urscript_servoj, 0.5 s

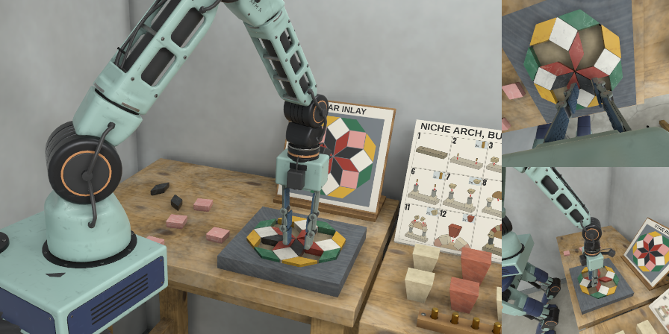R joints 36 33 17 114 -16 36 -20, 442 -164 63, -1 0 -100, 20 -98 0, 34. Torso joints 329. Base. Camera -520 -667 652, 78 51 -37, 55 -83 2
servoj([0.6205, 0.5732, 0.2937, 1.9843, -0.2728, 0.6273, -0.3461])
rq_move(192)
set_torso([0.329])
set_base([0.000, 0.000, 0.0000])

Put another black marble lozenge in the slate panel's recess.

servoj([0.4969, 0.4945, 0.3574, 2.0182, -0.2684, 0.6777, -0.2068])
rq_move(175)
